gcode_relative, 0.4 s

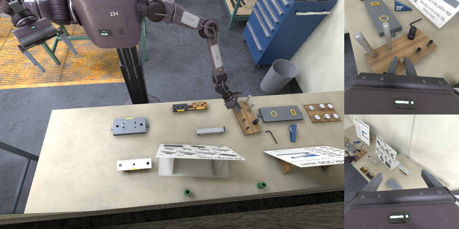R 450 -125 1477, 57 49 -66, 69 -72 7, 110. L 393 746 907, 41 66 -63, 85 -52 1, 22. Base. Camera 938 216 1922, -47 6 -88, 9 100 2

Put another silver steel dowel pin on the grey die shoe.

T2 G91 G1 X5.1 Y7.0 Z-12.4
